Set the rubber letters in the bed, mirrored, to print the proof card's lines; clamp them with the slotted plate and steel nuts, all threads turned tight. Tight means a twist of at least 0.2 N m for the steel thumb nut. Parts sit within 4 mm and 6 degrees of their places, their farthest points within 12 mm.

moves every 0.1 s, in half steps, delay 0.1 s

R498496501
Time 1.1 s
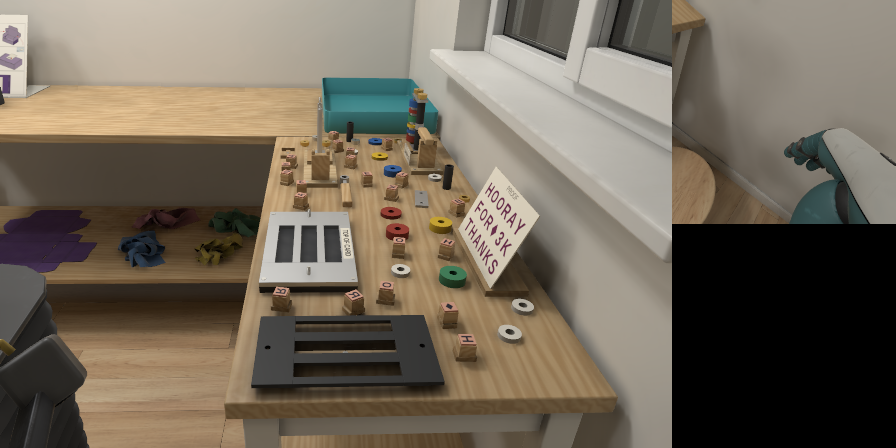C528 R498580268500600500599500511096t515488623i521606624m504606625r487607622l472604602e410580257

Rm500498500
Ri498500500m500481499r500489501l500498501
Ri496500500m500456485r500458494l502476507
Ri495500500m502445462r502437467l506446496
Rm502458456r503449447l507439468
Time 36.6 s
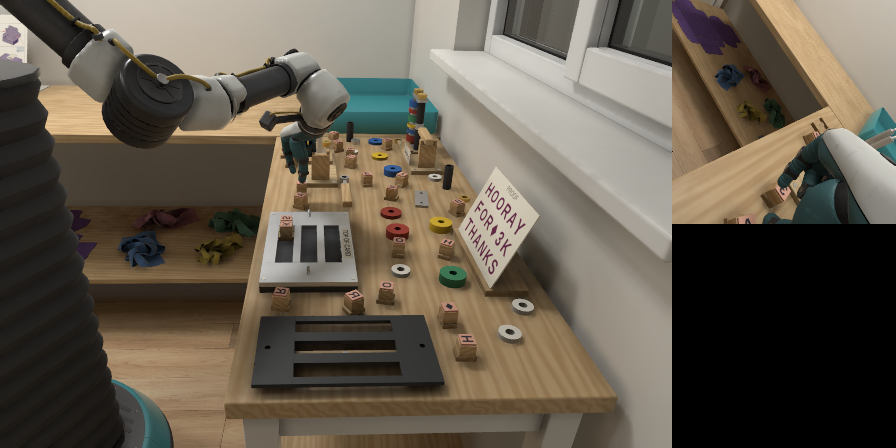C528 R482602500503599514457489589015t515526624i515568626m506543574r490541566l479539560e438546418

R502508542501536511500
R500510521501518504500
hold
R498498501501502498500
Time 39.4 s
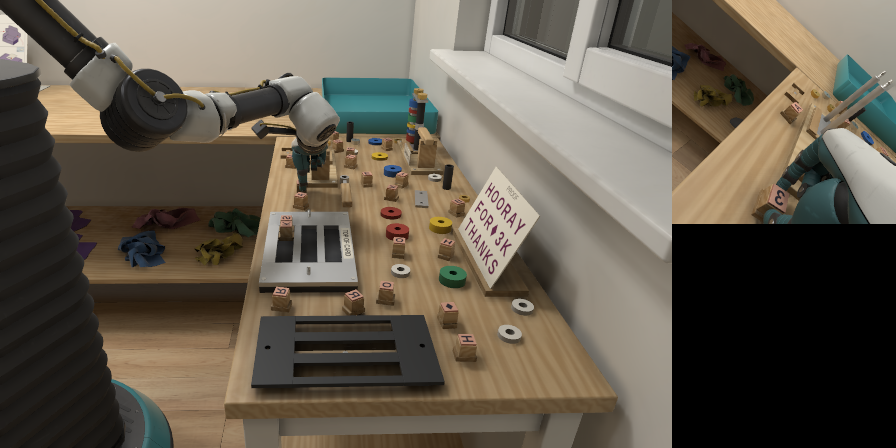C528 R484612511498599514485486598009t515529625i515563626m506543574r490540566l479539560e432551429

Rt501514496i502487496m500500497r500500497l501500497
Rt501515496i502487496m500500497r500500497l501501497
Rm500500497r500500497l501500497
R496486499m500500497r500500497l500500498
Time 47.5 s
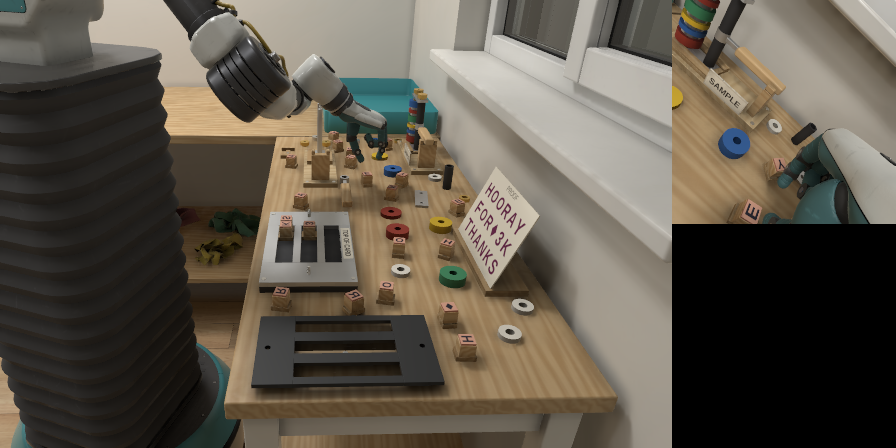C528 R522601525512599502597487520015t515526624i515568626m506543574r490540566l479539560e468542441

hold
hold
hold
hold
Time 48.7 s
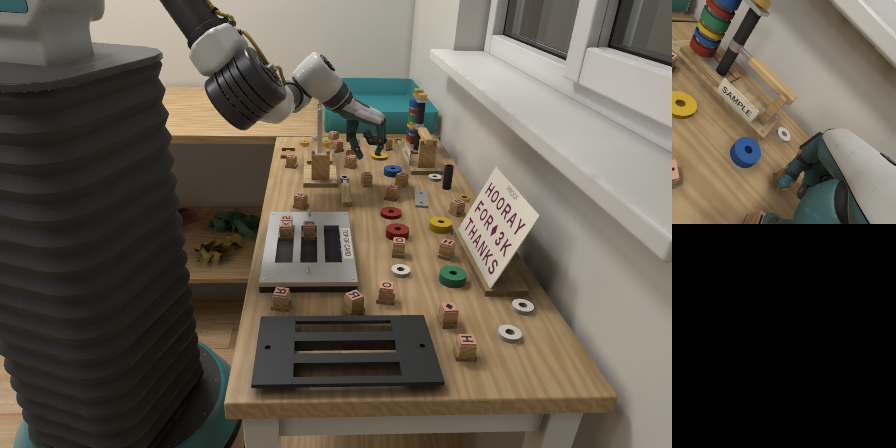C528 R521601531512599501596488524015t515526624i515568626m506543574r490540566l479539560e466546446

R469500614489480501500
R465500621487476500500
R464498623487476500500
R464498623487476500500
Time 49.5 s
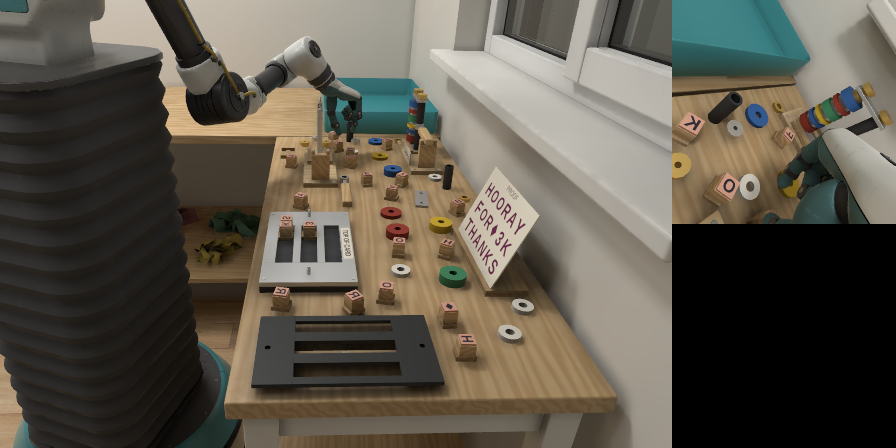C528 R507601578513598487584496554015t515526624i515568626m506543574r490540566l479539560e443564498

R467498613488478497500
R469500599490480497500
R477504570494486498500
R484510539498492499500
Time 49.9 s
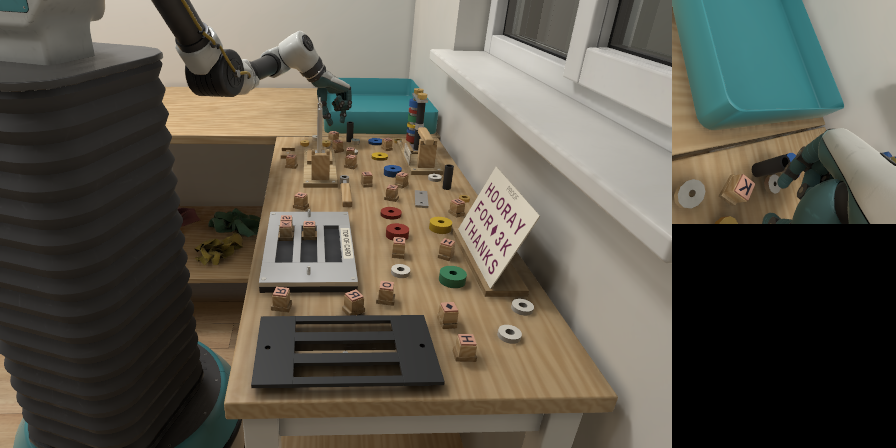C528 R501602600517597481575500566015t515526624i515568626m506543574r490540566l479539560e438556520

R494506515
hold
hold
hold
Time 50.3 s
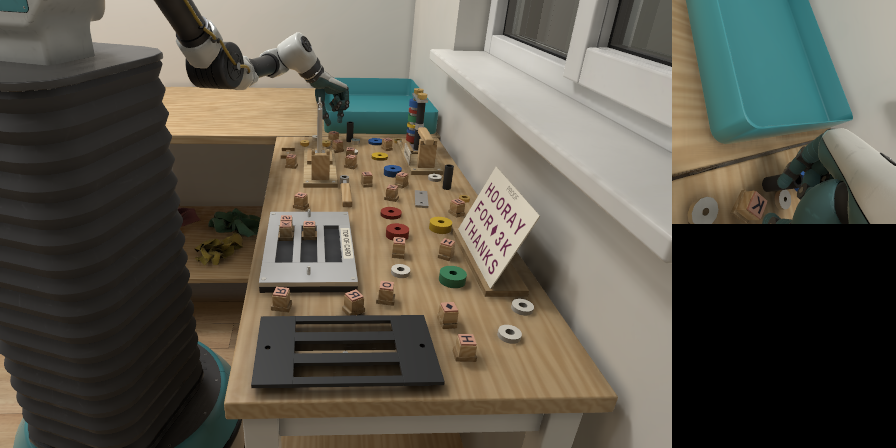C528 R500603604517597481574500567015t515526624i515568626m506543574r490540566l479539560e437553525

hold
hold
R497496495
hold
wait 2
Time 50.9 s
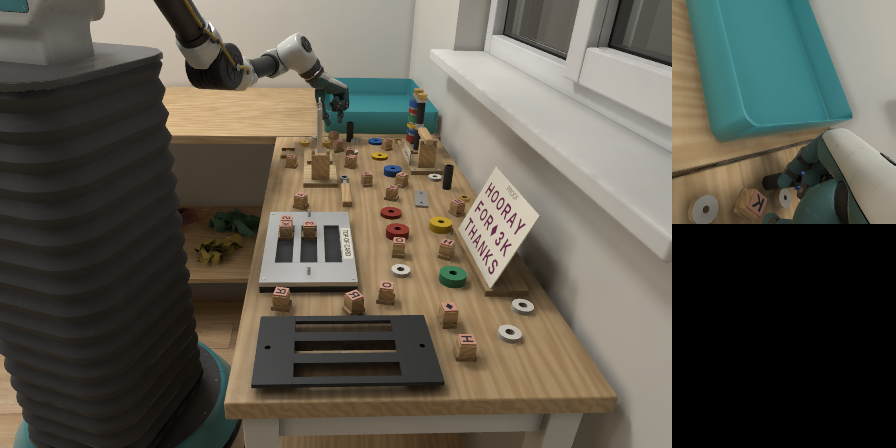C528 R500603603517597481574500567015t515526624i515568626m506543574r490540566l479539560e437553525

R498508499
R499520498500498500500
R499530498
R499532498
R498526499
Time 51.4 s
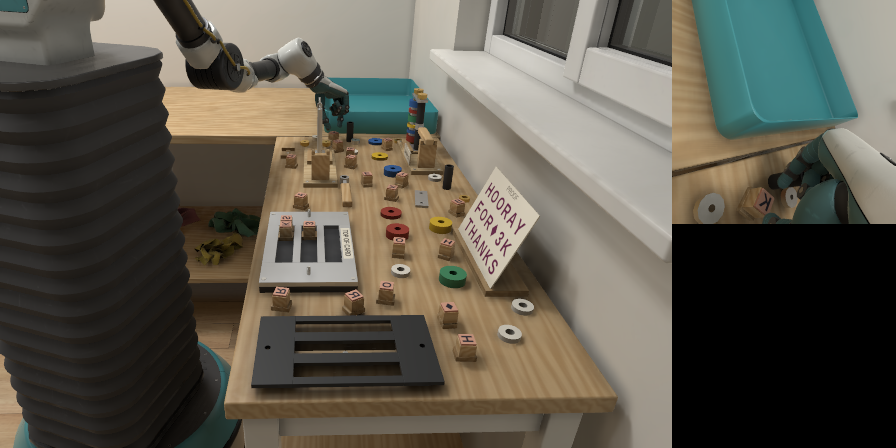C528 R500607603517597481573500568015t515526624i515568626m506543574r490540566l479539560e437553525

R498516499
R498506499501500498500
hold
hold
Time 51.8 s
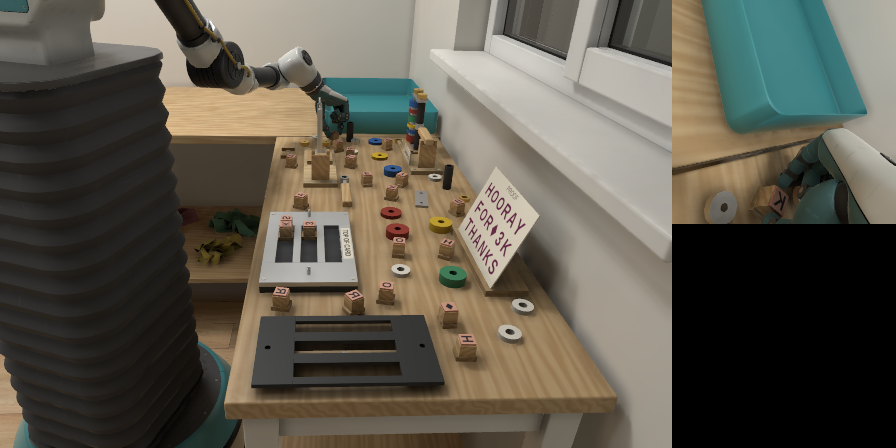C528 R500612603518597481573500568015t515526624i515568626m506543574r490540566l479539560e437553525

hold
Rt500504500i500495500
hold
Rt500504500i500494500
Rt500504500i500494500
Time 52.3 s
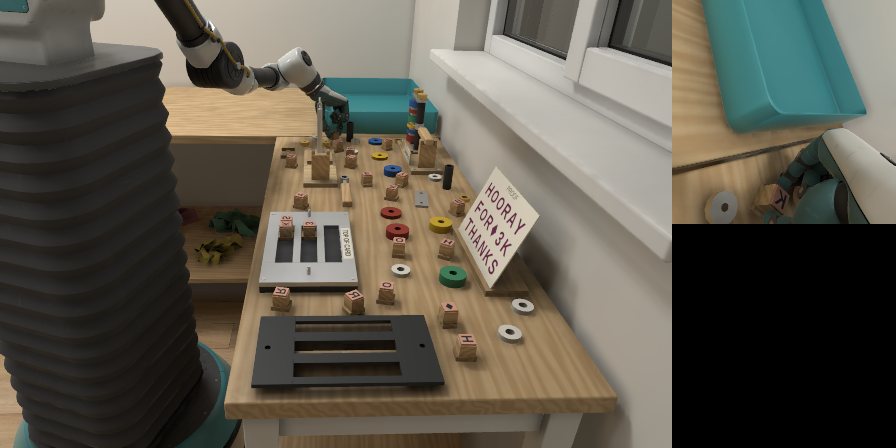C528 R500612603518597481573500568010t515529624i515564626m506543574r490540566l479539560e437553525

Rt500503499i500495498
Rt500508498i501491497m500500498r500500498l500500498
Rt501514496i502487495m500500497r500500497l501500497
Rt501515496
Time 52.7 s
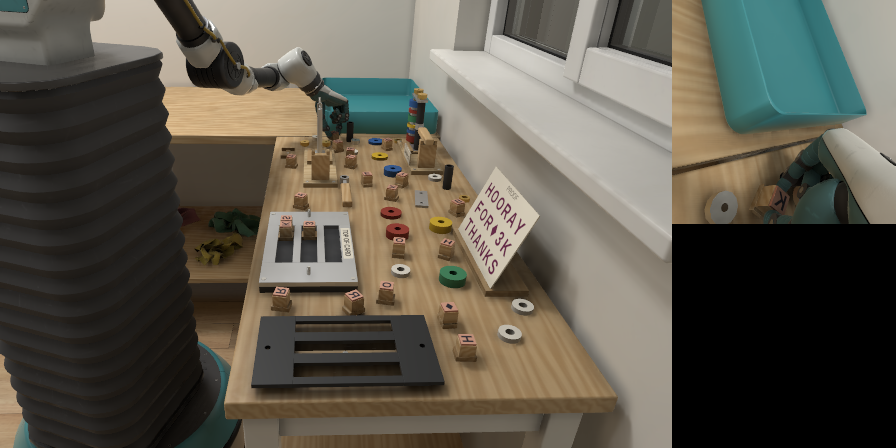C528 R500612603518597481573500568009t515529624i515562625m506543573r490540565l479539559e437553525

Ri502487496m500500497r500500497l501501497
Rm500500497r500500497
R496488499m500500497l500500498
R496474499m500500497r500500497l500500498
R498456499
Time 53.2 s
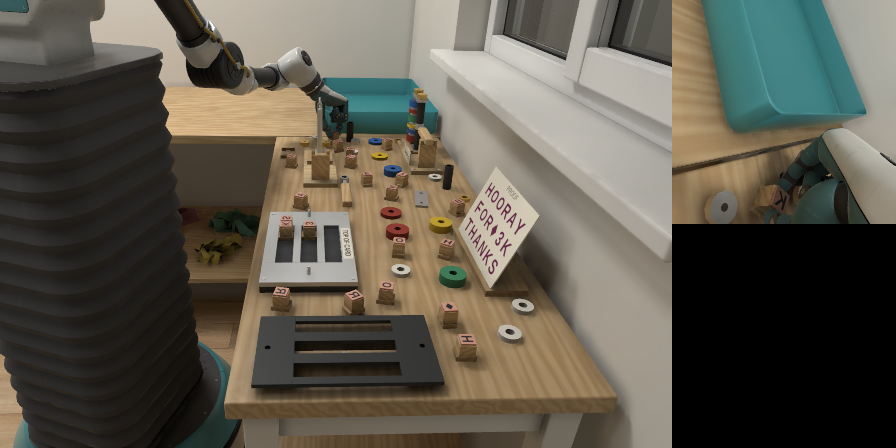C528 R500612603518597481573500568008t515530624i515562625m506544569r490540561l479540555e437553525

R498440499m500500497r500501497l500501498
R499436498
R497448497m500500497r500501498l500501498
R498466499
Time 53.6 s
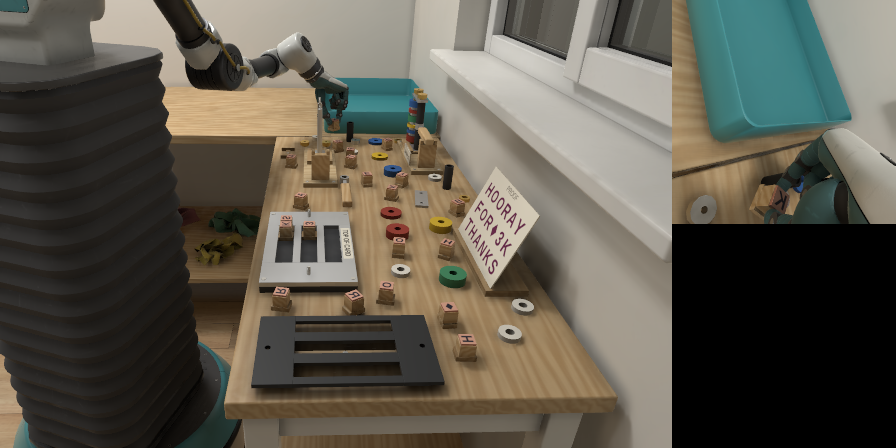C528 R500602603518597481573499568008t515530624i515562625m506544566r490541558l478540553e437553524

R498484499
Rt502515496m500501498r500501499l500501499
hold
hold
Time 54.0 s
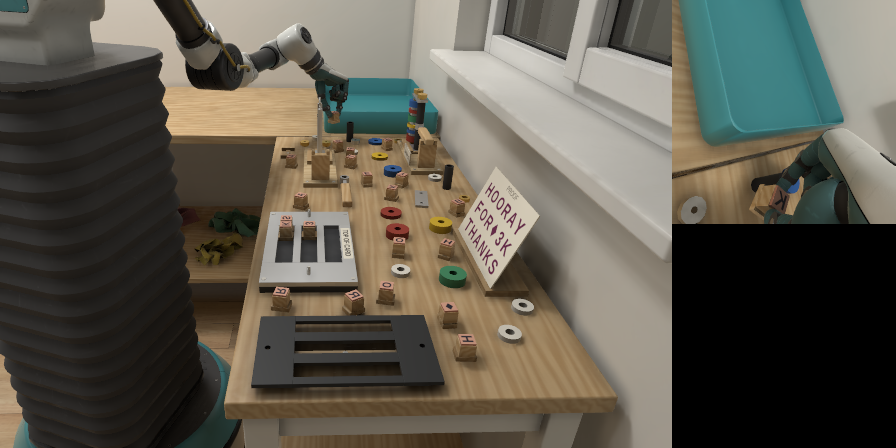C528 R500598603518597481573500568008t515530624i515562625m507544564r490541557l478541551e437553525

Rr499502499
B495496500
B487489500
B478481500
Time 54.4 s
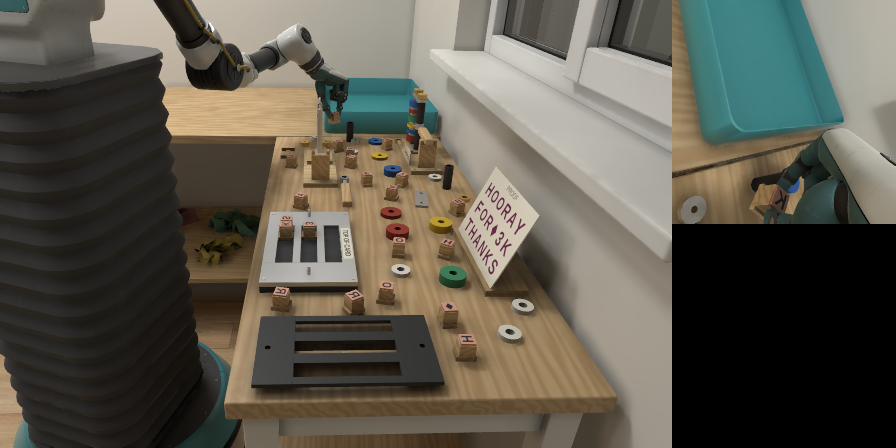C528 R500598603518596481573500568008t515530624i515562625m507545563r490543556l478542551e437553524

B473476500
B472475501
B475478501
B482484500
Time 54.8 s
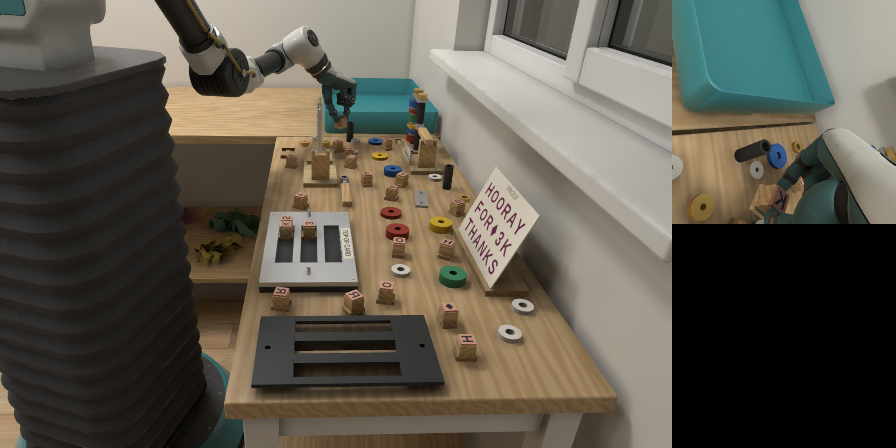C528 R506598589518597481573500568008t515530624i515562625m507545563r490543556l478542551e443554511

B491493500
hold
hold
hold
